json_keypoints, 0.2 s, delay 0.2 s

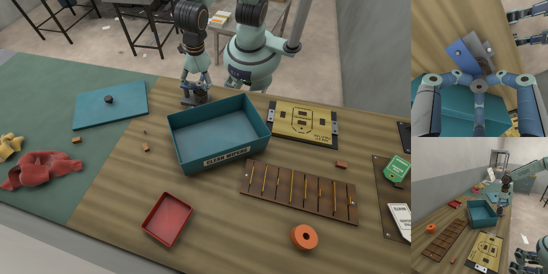R 427 27 93, 0 1 -100, -71 70 1, 25, tips 0 -21 132, 17 10 132, -17 10 132. Base. Camera 872 392 619, -42 -34 -84, -56 83 -6
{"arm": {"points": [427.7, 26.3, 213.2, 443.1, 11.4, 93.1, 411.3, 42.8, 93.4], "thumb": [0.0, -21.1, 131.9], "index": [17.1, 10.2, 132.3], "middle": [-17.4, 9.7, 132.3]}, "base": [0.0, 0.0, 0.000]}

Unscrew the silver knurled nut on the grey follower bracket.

{"arm": {"points": [427.8, 26.9, 214.3, 441.7, 24.3, 94.2, 412.5, 29.9, 94.4], "thumb": [0.0, -15.1, 127.9], "index": [6.9, 3.9, 125.8], "middle": [-6.3, 5.7, 126.2]}, "base": [0.1, 0.0, 0.000]}
